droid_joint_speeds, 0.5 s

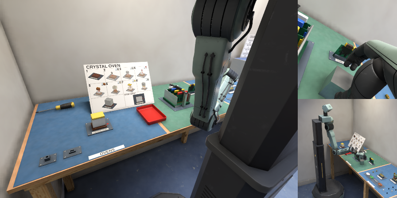R joints 67 14 104 36 -82 -41, 427 -456 72, 23 -7 -97, 92 -32 24, 69, tips 19 12 148, 31 99 150, 8 101 150, -13 48 79. Torso joints 657. Base. Camera -196 345 483, 77 -43 -46, -46 -89 6

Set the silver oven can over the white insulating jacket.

[0.00, -0.03, -0.05, 0.01, 0.06, -0.05, 0.55, 0.000, 0.012, 0.000, 0.000, -0.015, 0.000, 0.000, -0.016, 0.000, 0.000, 0.000, 0.000, 0.000, 0.000, 0.000, 0.000]
